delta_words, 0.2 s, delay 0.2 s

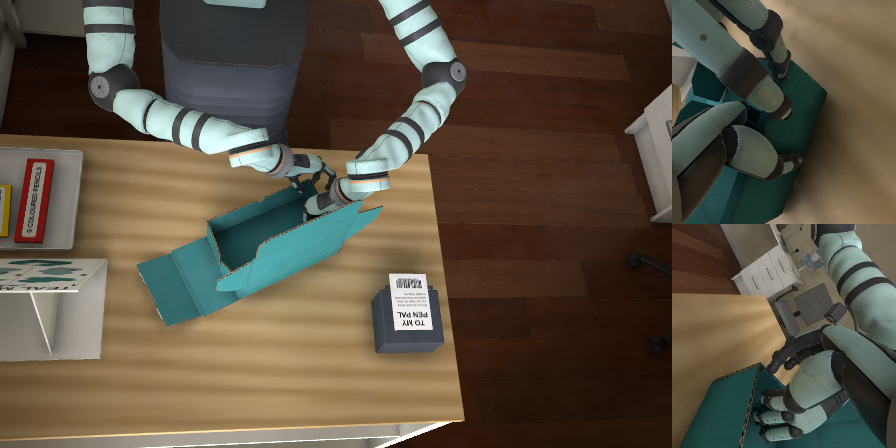R 175 1137 613, 29 94 -16, 92 -23 30, 26, tips 13 19 105, 23 45 101, 4 70 108. L 207 1197 566, 25 97 -6, 96 -24 11, 5, tips 15 -32 104, 19 -53 106, 3 -47 105. Base. Camera 1221, 18 89 42, 98 -19 0

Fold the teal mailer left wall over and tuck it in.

R left 4 down 1 near 2 tipleft 1 close 7t500500500i493497499m500490498 L right 3 down 3 near 3 tipaway 0 close 5t495490496i499513496m500502498 B500500500
